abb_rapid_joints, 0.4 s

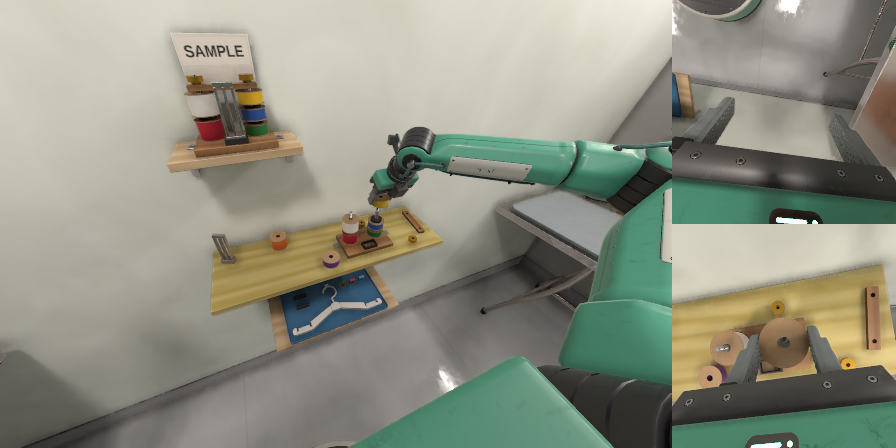R joints 120 66 -116 112 -100 66 48, 621 -365 155, 49 1 -87, 0 -100 -1, 52. L joints 1 87 23 129 103 -110 41, 365 436 175, 0 0 -100, 0 100 0, 110. Torso joints 587. Base. Head -21 38. Camera 134 -32 510, 73 -29 -62, -36 -93 0
T_ROB_R: MoveAbsJ [119.8,65.5,-115.5,111.9,-99.6,66.0,48.3], vmax, fine, tool0;
T_ROB_R: g_MoveTo 52.1;
T_ROB_L: MoveAbsJ [0.7,87.1,22.7,129.4,103.1,-109.7,41.1], vmax, fine, tool0;
T_ROB_L: g_MoveTo 110.0;
Set_torso [587.2];
Set_base [0.0,0.0,0.0];
Set_head [-21.3,38.2];

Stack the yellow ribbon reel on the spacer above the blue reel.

T_ROB_R: MoveAbsJ [119.7,65.1,-115.6,111.1,-99.7,65.8,48.1], vmax, fine, tool0;
T_ROB_R: g_MoveTo 50.2;
T_ROB_L: MoveAbsJ [0.7,87.0,22.8,129.5,103.1,-109.9,41.2], vmax, fine, tool0;
Set_base [0.0,0.1,0.0];
Set_head [-21.2,38.2];
